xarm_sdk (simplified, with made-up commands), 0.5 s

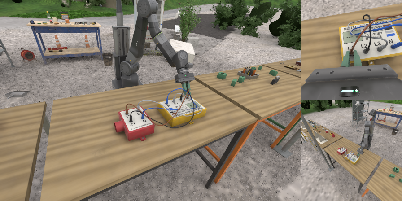R 565 193 84, 64 -4 -77, -7 -100 0, 11. Base. Camera 1113 -337 506, -74 38 -56, 42 90 6
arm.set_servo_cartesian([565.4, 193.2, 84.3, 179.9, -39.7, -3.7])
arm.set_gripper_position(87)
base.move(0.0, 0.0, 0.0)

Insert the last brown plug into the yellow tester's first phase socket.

arm.set_servo_cartesian([566.7, 193.2, 79.8, 180.0, -38.8, -3.7])
arm.set_gripper_position(2)
base.move(0.1, 0.0, 0.0)
